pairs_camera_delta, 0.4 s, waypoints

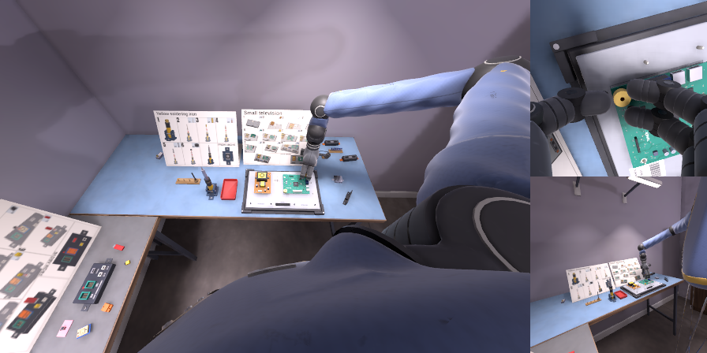R 216 -12 928, 0 69 72, -32 68 -66, 13, tips 0 -19 159, 15 17 160, -15 17 160. Base. Head -22 54. Camera 1577, 0 -58 -81

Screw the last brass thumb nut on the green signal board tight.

position x=-4 y=+0 z=+0 rotation rx=-0.3 ry=-30.0 rz=-31.2 thumb thumb_x=+0 thumb_y=+0 thumb_z=+0 index index_x=+0 index_y=+0 index_z=+0 middle middle_x=+0 middle_y=+0 middle_z=+0 | base forward=+0 left=+0 turn_left=+0.0
